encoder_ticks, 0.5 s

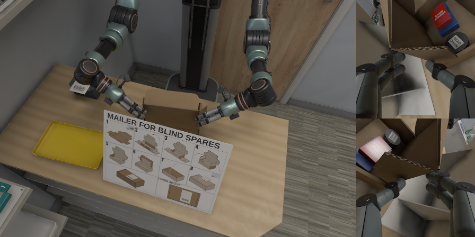R joints 49 5 49 58 -88 -48, 684 -100 157, 15 81 -57, 61 37 70, 33, tips 0 -25 145, 12 25 146, -12 25 146. L joints 38 8 67 58 -87 -36, 667 127 155, 26 -76 -59, -67 30 -68, 33, tips 0 25 145, 12 -25 146, -12 -25 146. Torso joints 741. Base. Camera 1144 134 905, -52 -10 -84, -22 98 1
2600,2110,2603,2712,1043,1504,33,0,-25,145,12,25,146,-12,25,146,2485,2141,2809,2703,1058,1639,33,0,25,145,12,-25,146,-12,-25,146,741,0,0,2048

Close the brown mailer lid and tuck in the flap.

2576,2108,2629,2738,1056,1487,35,0,-27,145,12,25,147,-12,26,147,2461,2132,2829,2726,1085,1643,37,0,28,146,12,-26,146,-12,-26,146,741,0,0,2048
